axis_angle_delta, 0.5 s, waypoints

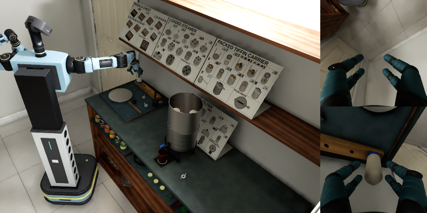R 529 -568 142, 26 -18 -95, 56 83 -1, 55, tips 19 -36 130, 19 35 130, -19 35 131, -19 -35 131. L 380 311 333, 29 0 -96, -1 100 0, 43, tips 19 29 131, 19 -30 131, -19 -29 130, -19 29 131. Base. Camera -1409 -748 1317, 78 -2 -62, 1 -100 5

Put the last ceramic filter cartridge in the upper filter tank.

right position: 2.5 -1.7 -1.1; rotation: -0.74 -0.67 -0.06 0.4; gripper: 5.5; thumb: 0.0 0.0 0.1; index: 0.0 0.1 0.1; middle: 0.0 0.0 0.0; ring: 0.0 -0.1 0.0
left position: 0.0 0.0 0.0; rotation: -0.73 0.68 -0.03 0.1; gripper: 4.3; thumb: 0.0 -0.1 0.0; index: 0.0 0.0 0.0; middle: 0.0 0.0 0.0; ring: 0.0 0.0 0.0
base: 0.0 0.0 0.0
